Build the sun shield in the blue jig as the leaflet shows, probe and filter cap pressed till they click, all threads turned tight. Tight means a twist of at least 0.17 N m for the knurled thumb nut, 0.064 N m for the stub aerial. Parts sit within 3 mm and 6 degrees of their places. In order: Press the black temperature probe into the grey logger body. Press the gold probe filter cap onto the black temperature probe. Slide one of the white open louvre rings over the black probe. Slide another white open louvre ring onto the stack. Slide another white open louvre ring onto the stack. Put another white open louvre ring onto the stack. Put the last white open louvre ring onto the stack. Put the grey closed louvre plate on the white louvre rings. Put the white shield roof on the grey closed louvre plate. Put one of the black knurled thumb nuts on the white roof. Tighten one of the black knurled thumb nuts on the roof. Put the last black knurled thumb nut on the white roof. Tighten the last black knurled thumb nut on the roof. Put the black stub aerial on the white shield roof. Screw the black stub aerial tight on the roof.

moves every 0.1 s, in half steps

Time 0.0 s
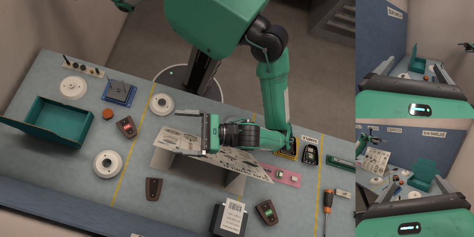C570 R403676426516507402407469482110e455742493 L512662295400507505505507600110e629725310

R502498501 L502498501
R502494501 L502494501
R502482501e500484500 L502484501e500484500
R501468502e500468500 L502468501e501470502
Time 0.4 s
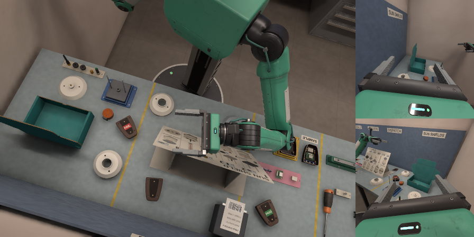C570 R403674426516507402407469482110e455741493 L512660295400507505505507600110e629724310

R502454501e498456501 L502454501e498456501
R502446501e494452500 L502444501e496452493
R502444501e492452500 L502446501e496450493
R502452501e496456501 L502452501e499456498
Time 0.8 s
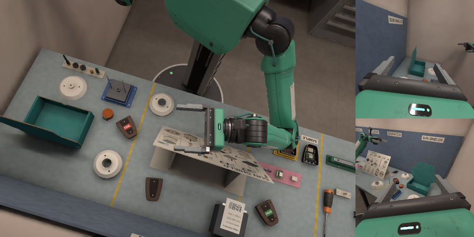C570 R403663426516508402407469482110e454731493 L512649295400507505505507600110e629714309

R502458501e500458500 L502458501e500460500
R502458501e502460499 L502458501e498460501
R502456501e499458498 L502458501e498458501
R502456501e499458498 L502458501e500458500
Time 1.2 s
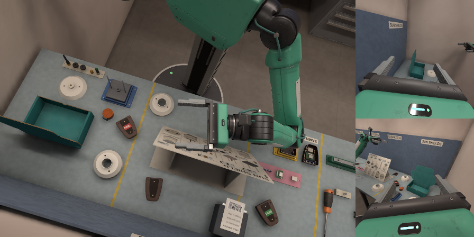C570 R403656426516507402407469482110e454723493 L512642295400507505505507600110e629706309

R502458501e500458500 L502458501e500458500
R502460501e502460499 L502458501e498460501
R502466501e506462498 L502464501e502464506
R502478501e508472498 L502478501e503476510
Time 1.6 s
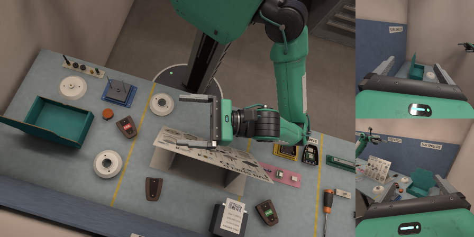C570 R403647426516507402407469482110e454714493 L512633295400507505505507600110e629697309

hold
hold
hold
hold
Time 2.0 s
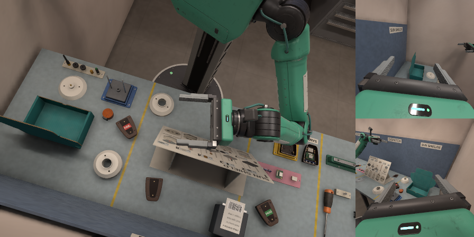C570 R403647426516508402407469482110e455713493 L512633295400507505505507600110e629696310

hold
B496500501
B485500504
B469499508
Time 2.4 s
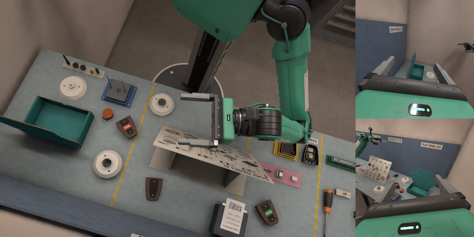C570 R404647427517508402407469481110e456713494 L514634296400507504504506600110e631696312

L509494510 B455499511
R510494514 B446499513
B442499514
B445499513
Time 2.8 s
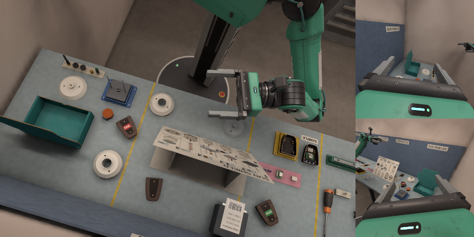C570 R419647442521507402408469478110e466713508 L534632315400507500501507600110e647696332

B453499511
B467499508
B483499505
hold
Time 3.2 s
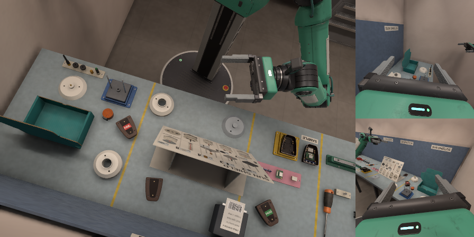C570 R425647449523507403408469476110e472713518 L543632325400507498498507600110e658696347

hold
hold
hold
hold
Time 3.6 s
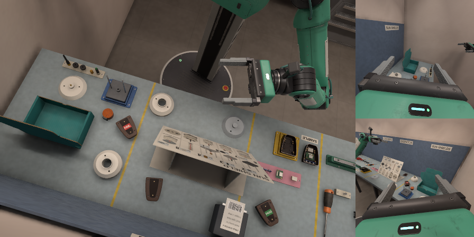C570 R424647448523508403408469476110e472713518 L542633323400507498499507600110e658696346

hold
hold
hold
hold
